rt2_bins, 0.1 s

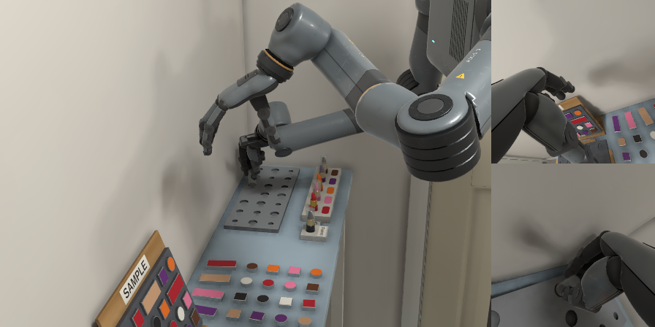R 474 -467 39, 2 -4 -100, 40 -91 5, 11, tips 17 32 123, 25 60 125, 6 60 124, -13 40 64. L 515 75 363, 0 0 -100, -100 0 0, 96, tips 17 13 122, 29 -106 123, 6 -107 125, -18 -107 121. Base. Camera 552 1168 821, -4 -91 -42, -100 6 -4

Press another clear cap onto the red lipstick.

0 115 134 135 128 127 128 255 128 129 127 128 127 127 128 127 127 128 128 127 128 128 128 128 128 128 0 128 128 128 128 128 128 128 128 128 128 128 128 128 128 128
